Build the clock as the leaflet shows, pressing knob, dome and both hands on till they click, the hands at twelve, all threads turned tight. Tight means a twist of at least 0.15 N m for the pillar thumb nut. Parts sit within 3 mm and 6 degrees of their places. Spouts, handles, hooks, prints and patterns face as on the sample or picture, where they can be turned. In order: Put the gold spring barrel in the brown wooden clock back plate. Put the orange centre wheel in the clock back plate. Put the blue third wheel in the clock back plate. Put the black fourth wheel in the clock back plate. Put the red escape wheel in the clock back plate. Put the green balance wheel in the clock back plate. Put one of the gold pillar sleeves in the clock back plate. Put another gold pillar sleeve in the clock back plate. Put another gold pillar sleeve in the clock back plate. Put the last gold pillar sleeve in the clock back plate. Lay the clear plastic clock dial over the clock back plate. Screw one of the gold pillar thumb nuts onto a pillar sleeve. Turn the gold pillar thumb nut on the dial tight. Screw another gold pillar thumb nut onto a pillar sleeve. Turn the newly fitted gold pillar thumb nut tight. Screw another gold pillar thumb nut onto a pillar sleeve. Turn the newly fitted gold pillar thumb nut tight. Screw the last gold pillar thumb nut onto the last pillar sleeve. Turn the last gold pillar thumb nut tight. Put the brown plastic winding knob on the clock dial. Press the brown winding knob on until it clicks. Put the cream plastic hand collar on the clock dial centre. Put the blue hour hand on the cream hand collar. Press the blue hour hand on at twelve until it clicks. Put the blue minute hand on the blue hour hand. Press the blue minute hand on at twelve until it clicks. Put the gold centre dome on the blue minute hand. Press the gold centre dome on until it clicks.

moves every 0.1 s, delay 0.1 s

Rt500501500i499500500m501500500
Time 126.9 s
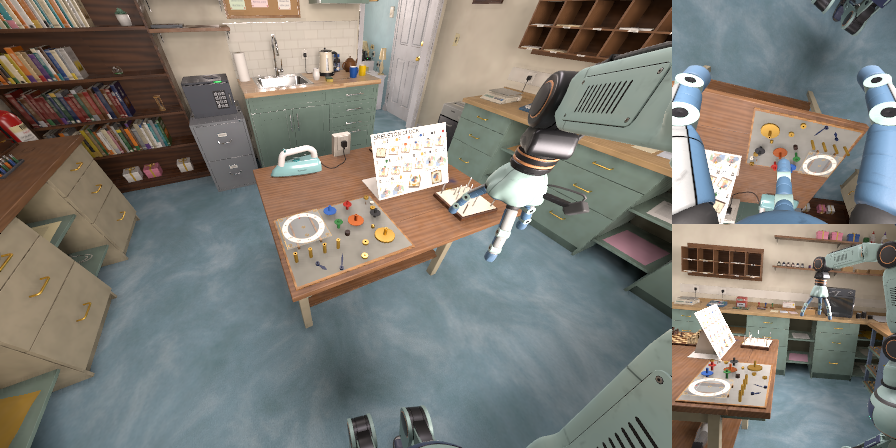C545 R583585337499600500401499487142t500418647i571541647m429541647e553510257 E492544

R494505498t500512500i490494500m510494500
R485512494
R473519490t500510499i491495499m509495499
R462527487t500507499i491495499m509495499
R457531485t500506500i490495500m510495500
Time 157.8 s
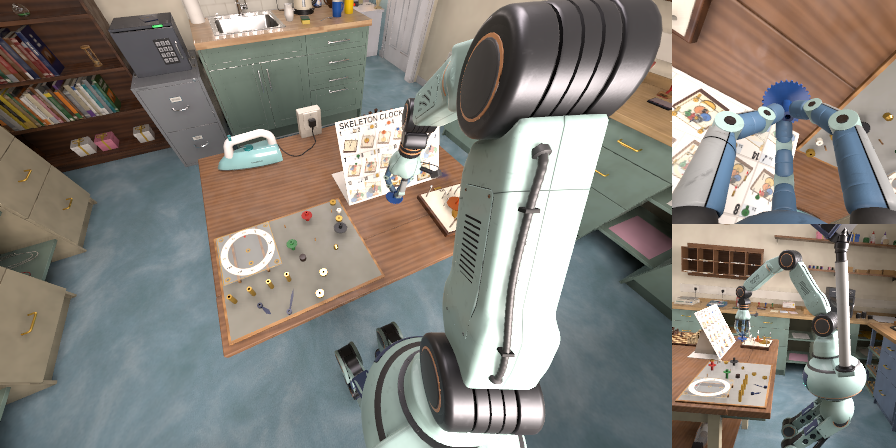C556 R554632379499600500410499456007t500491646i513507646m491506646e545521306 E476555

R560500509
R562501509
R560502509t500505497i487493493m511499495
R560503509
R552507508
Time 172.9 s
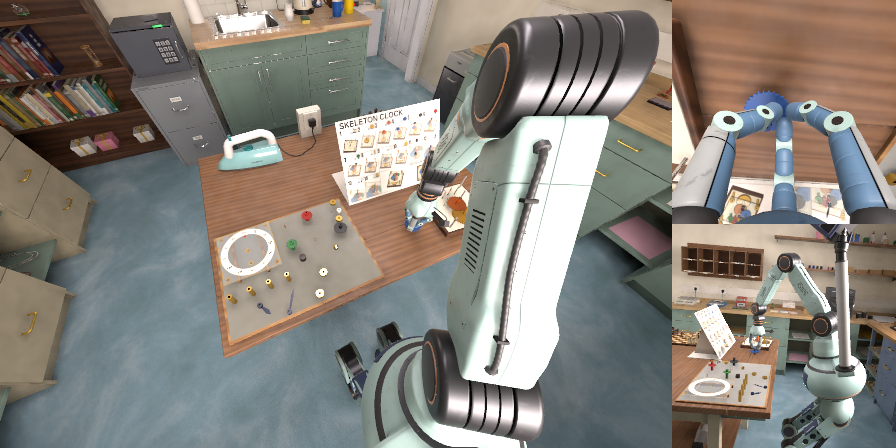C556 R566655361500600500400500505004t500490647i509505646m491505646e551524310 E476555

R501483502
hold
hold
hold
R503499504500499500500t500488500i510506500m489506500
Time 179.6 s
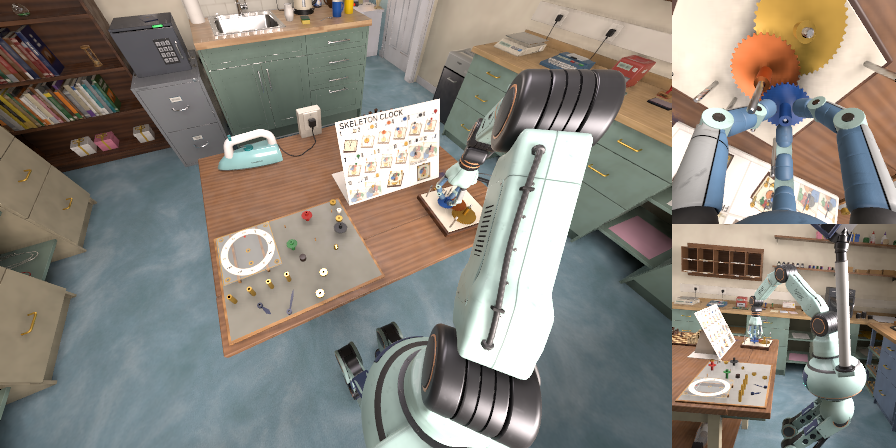C556 R602650386499600500414499449021t500482647i517509646m484509646e570539322 E476555

R499487499
R494477498
R475476493
R453483488
R442490485
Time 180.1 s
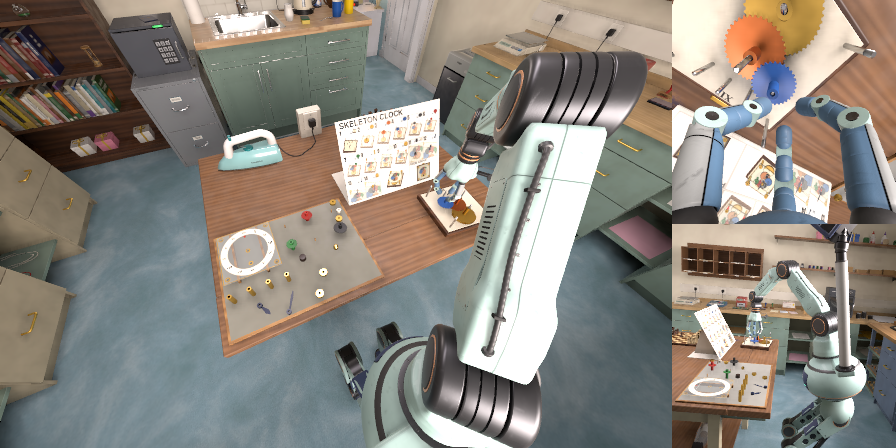C556 R594641384499600500414500449028t500478647i519511646m481511647e566533318 E476555

R439495484500499500500
R439498484
R438500483
R439501483
R439502484
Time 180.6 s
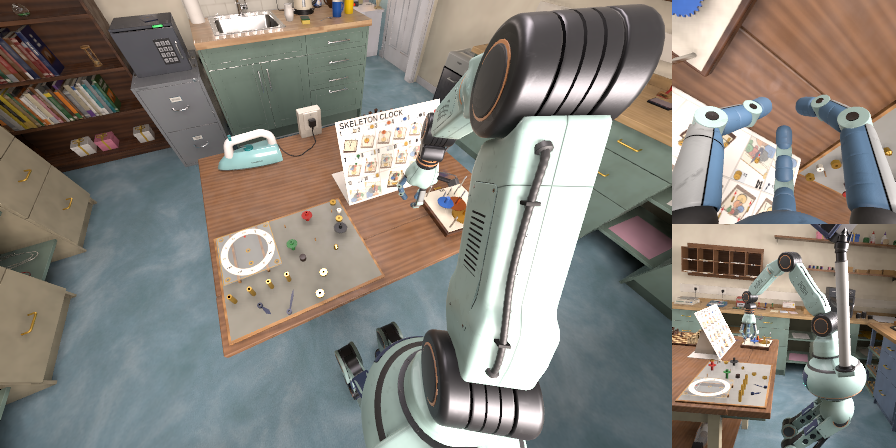C556 R561640375500600500414500448028t500478647i519511646m481511647e550523309 E476555

R439503484500499501500
R437504483
R438505483
R439506484
R440508485
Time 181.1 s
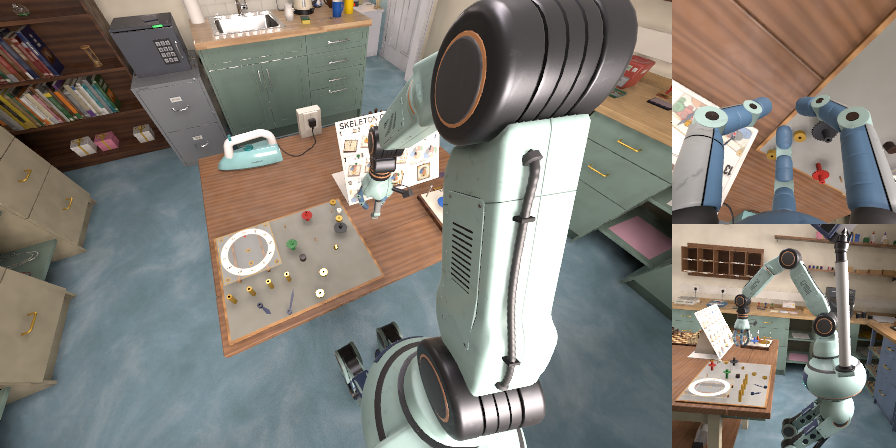C556 R527642366500600500415500448028t500478647i519511646m481511647e537520303 E476555

R446511486
R460512489
R474512493500499501500
R487508497
hold
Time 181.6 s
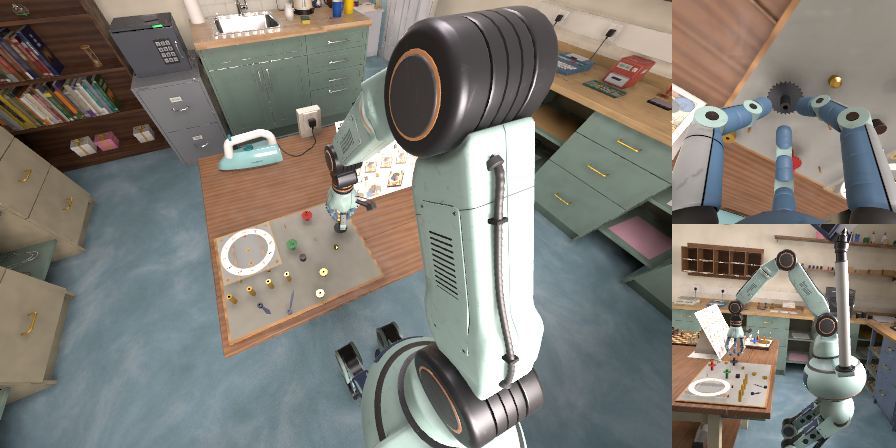C556 R504648360500600500415500447028t500478647i519511646m481511647e527523304 E476555

hold
hold
R501506501t500505500i496498500m505497500
R501513501
R500516501t500505500i496498500m505497500
